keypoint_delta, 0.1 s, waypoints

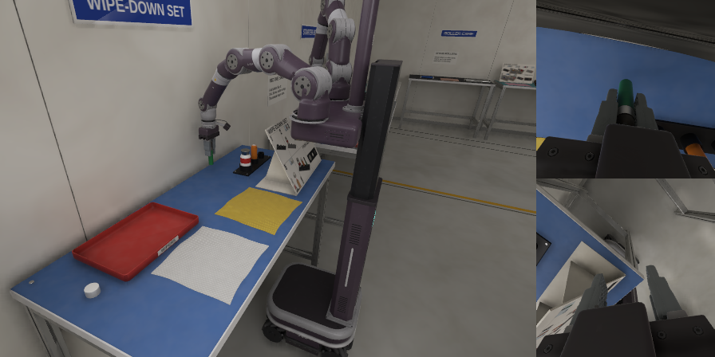R 246 338 1607, 0 100 0, 87 0 49, 53. L -258 504 1295, -1 100 -1, 41 1 91, 23. Base. Camera 608, 1 44 90, 100 -2 0

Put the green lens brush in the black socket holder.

R501500499498500501498500502 L548491585494499481514500523 B501500500
